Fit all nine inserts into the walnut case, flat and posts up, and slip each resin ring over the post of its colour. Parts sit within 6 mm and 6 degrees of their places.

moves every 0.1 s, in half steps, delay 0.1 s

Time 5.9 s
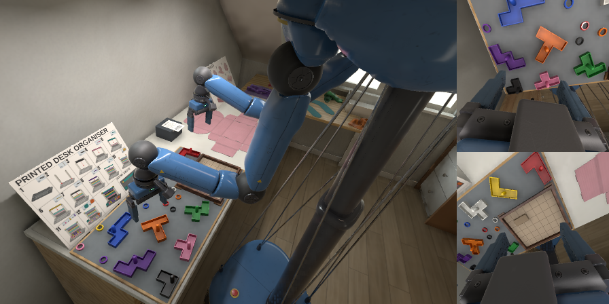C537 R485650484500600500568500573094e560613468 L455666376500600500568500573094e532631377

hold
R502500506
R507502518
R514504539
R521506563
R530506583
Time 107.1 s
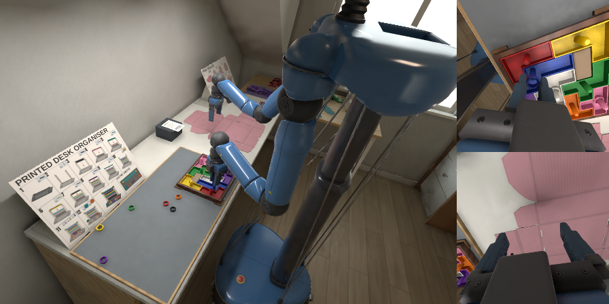C537 R501685570500600500540500592094e562644520 L508699447500600500440500580024e559656387

L500514500
L500520500
L500524500
L500524500
L500522500500500500510
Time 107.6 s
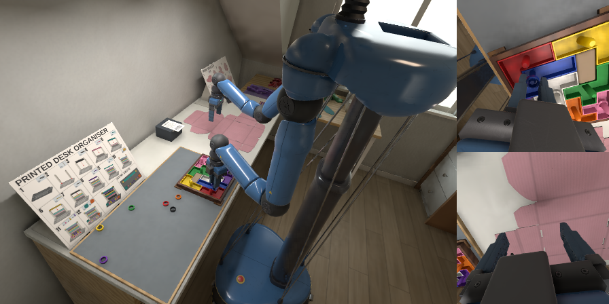C537 R501685570500600500540500592094e562644520 L508704447500600500440500580024e559656386

L500514500500500500508
L500508500
hold
hold
hold
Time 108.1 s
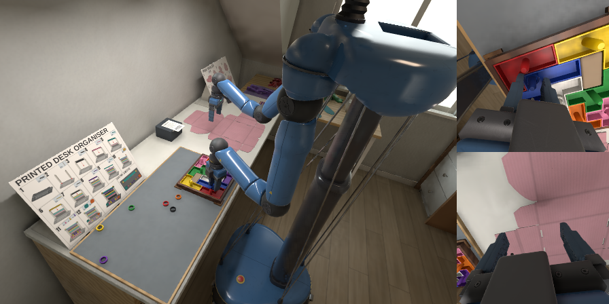C537 R501685570500600500540500592094e562644520 L508706447500600500440500580032e559656386

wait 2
L502478501
L497458495500502500510
L480462477500506500500
L458476458500512500500
L439490440500518500500
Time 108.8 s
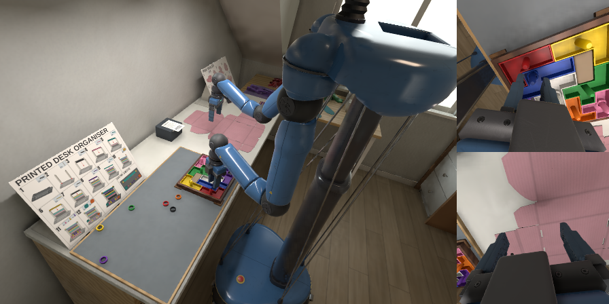C537 R502685570500600500540500592094e562644520 L505700444500600500443500582035e560656387

L428498426500520500500
L423500421500522500500
L421500420498522501500
L421500420498522501500
L423500421498522501500
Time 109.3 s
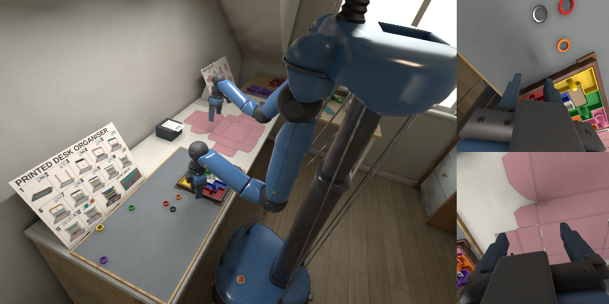C537 R501685570500600500540500592094e562644520 L485699424500600500460500592042e555656392

L421500420499522502500
L421500420499522502500
L421500420498522501500
L419500422498522501500
L419500422498522499500
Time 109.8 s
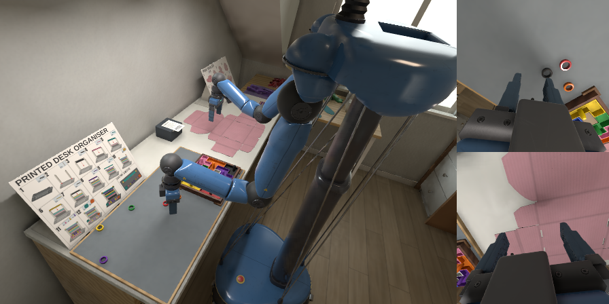C537 R501685570500600500540500592094e562644520 L464699402500600500480500598042e540655394

L421500420500522500500
L423500421499520502500
L421500422498520501500
L421500422498522501500
L421498420499522502500
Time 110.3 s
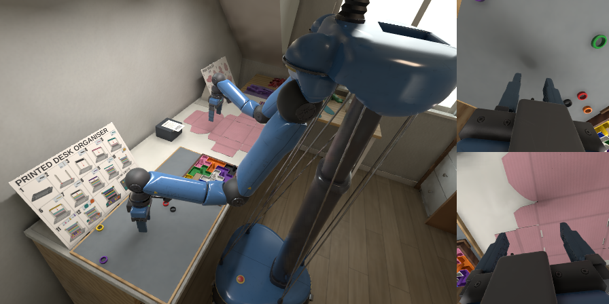C537 R501685570500600500540500592094e562644520 L442699380500600500500500600042e518649388

L423498421500522500500
L423500423500522500500
L429504431499520502500
L440508441498516501500
L463518464498510501500
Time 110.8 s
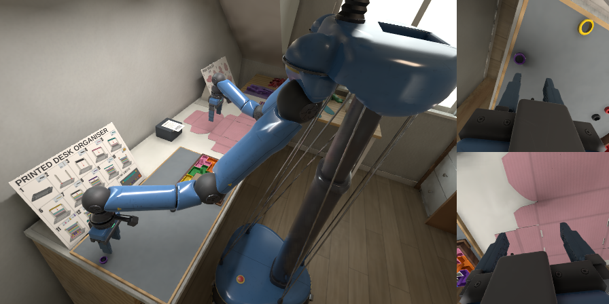C537 R501685570500600500540500592094e562644520 L422700360501600501520499598042e497635378

L484522485
L495518496
L498510499
L499504502
hold
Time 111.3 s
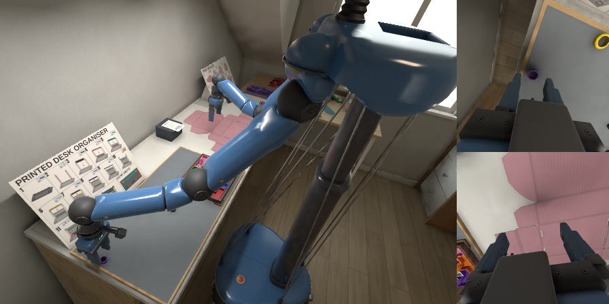C537 R501685570500600500540500592094e562644520 L418704356500600500523500597042e494632377

hold
hold
L502510501
L504522499
L502528499
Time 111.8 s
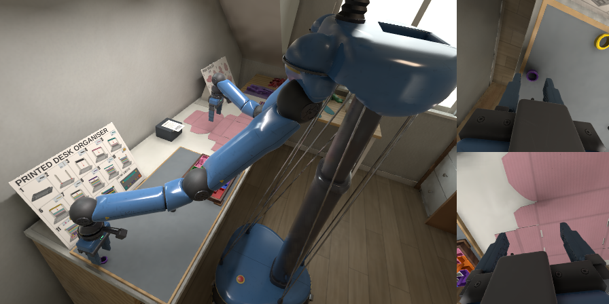C537 R501685570500600500540500592094e562644520 L418707356500600500523500597042e494632377

L502530501500500500460
L500522500500500500460
L500512500500500500460
L500504500500500500460
hold
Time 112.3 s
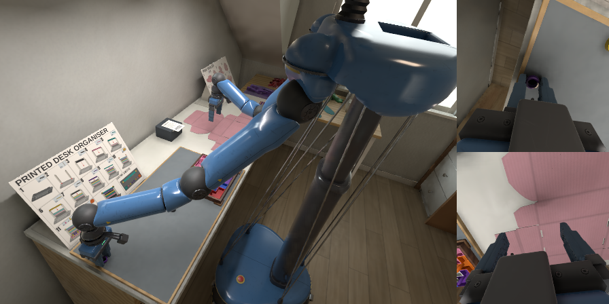C537 R501685570500600500540500592094e562644520 L418712356500600500523500597024e492630376

hold
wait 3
L502488501
L502470501
L510448509
L520434523
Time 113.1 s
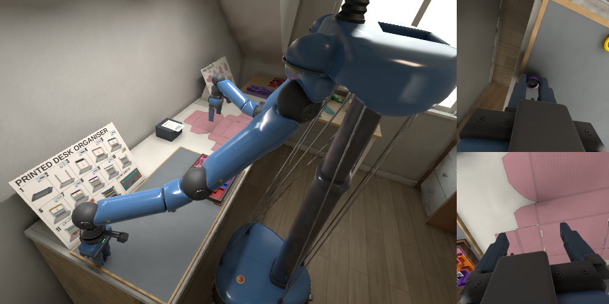C537 R501685570500600500540500592094e562644520 L419707356500600500523500597024e495633377

L541450550
L562478573
L574494582
L574498582
L574502582
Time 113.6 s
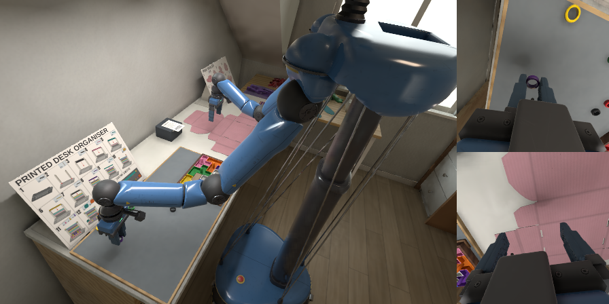C537 R501685570500600500540500592094e562644520 L433698373500600499523501597024e514647387

L573502584
L573502584
L574500582
L574500582
L571500584
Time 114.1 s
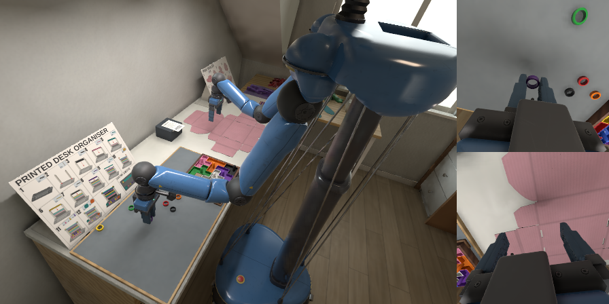C537 R501685570500600500540500592094e562644520 L453698396500600499523501597024e534654394

L571502584
L572502582
L572500582
L571500584
L573500584
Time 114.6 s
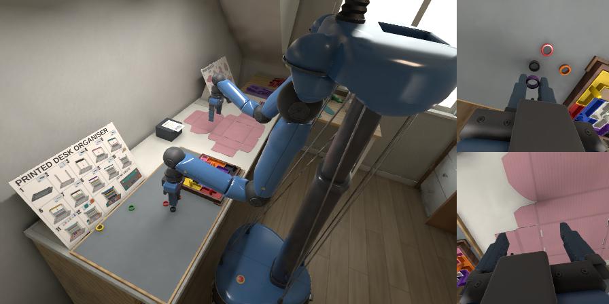C537 R501685570500600500540500592094e562644520 L472698418500600499523501597024e548656395

L573502584
L571502584
L571500584
L572500582
L571500584
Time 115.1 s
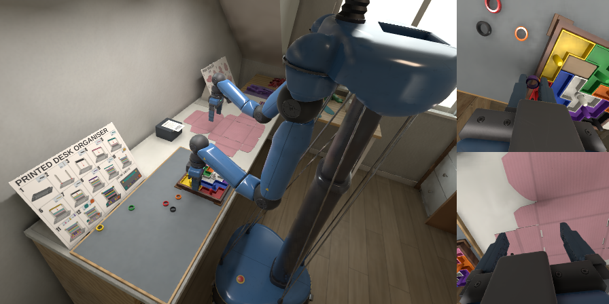C537 R501685570500600500540500592094e562644520 L492698441500600499523501597024e554656393

L571500584
L571500584
L568500581
L560500572
L546500555
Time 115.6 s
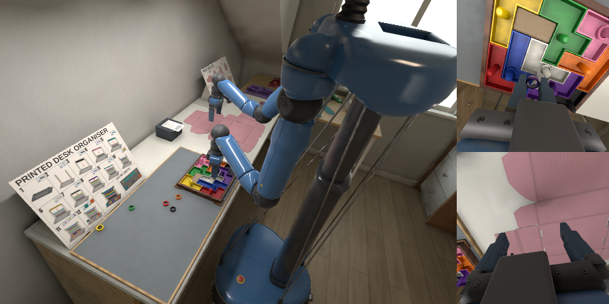C537 R501685570500600500540500592094e562644520 L511698463500600499523501597024e551656397

L531502536
L518502522
L509502511
L503500505
hold
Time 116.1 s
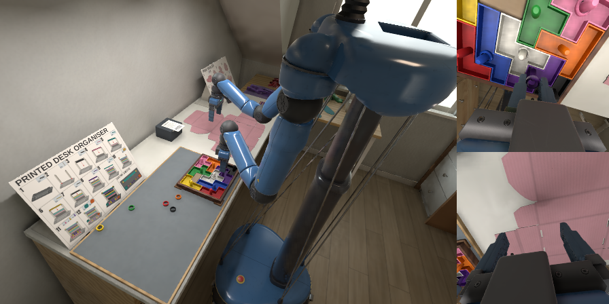C537 R501685570500600500540500592094e562644520 L518699470500600500523500597024e551656400

L500500500
hold
hold
L500506500
L501514498
L501520498
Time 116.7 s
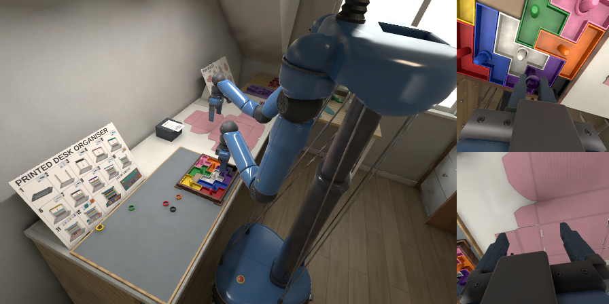C537 R501685570500600500540500592094e562644520 L518700471500600500523500597024e551656399

L500524500
L500524500
L502520499500500500510
L502514501500500500508
L500506500
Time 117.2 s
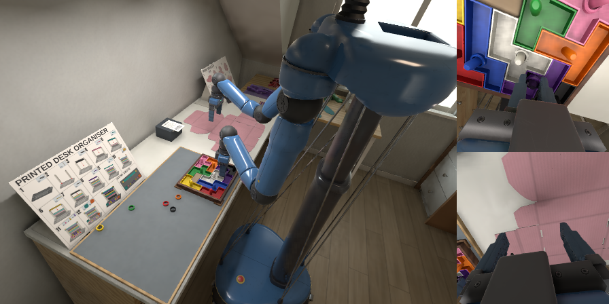C537 R501685570500600500540500592094e562644520 L518706470500600499523501597024e551656399

hold
L500500500
hold
hold
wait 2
L500478500
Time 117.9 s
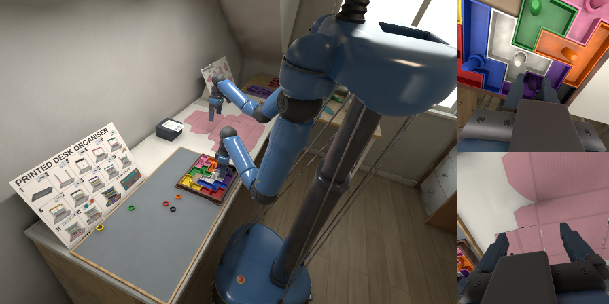C537 R501685570500600500540500592094e562644520 L518706471500600500523500597032e551656399

L497458497500500500510
L478462483
L458476467
L438490448
L425498438
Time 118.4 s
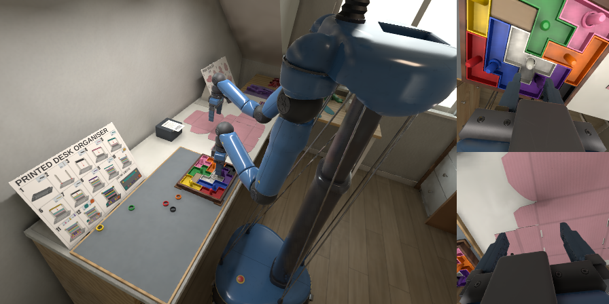C537 R502685570500600500540500592094e562644520 L509699464501600500523500597042e551656398

L419500436
L419500436
L419500436
L417498436
L417498436
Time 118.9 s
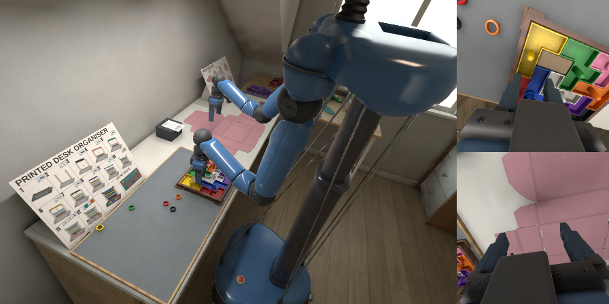C537 R501685570500600500540500592094e562644520 L487699446501600500523500597042e548656397

L419502434499500502500
L429506443
L442514456
L464520473
L487522488
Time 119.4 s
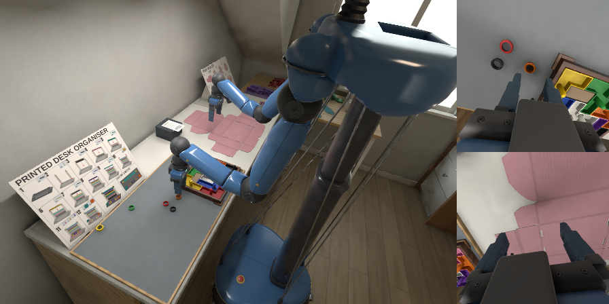C537 R501685570500600500540500592094e562644520 L470702432501600500523500597042e541655399

L497516497
L500508500
hold
hold
L499510502
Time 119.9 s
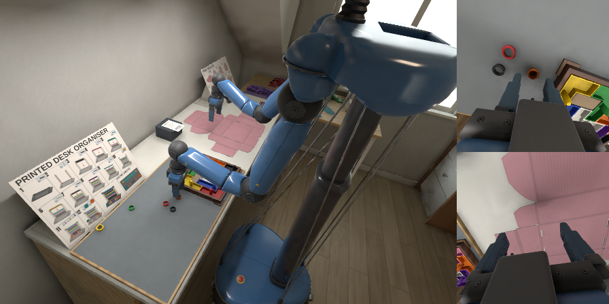C537 R501685570500600500540500592094e562644520 L469704432500600500523500597042e541655399

L499522502
L500530500
L500532500500500500460
L500524500500500500460
L500512500500500500460
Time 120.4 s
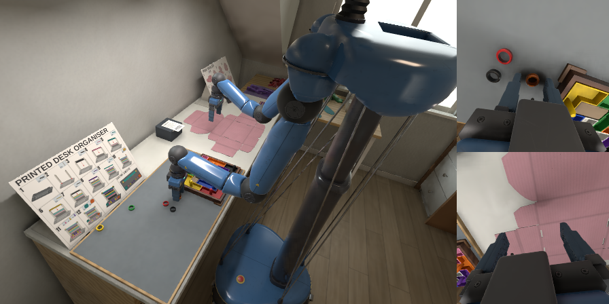C537 R501685570500600500540500592094e562644520 L469711432500600500523500597042e542655399

L500504500
L500500500500500500473
hold
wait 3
L500488500
L502472501
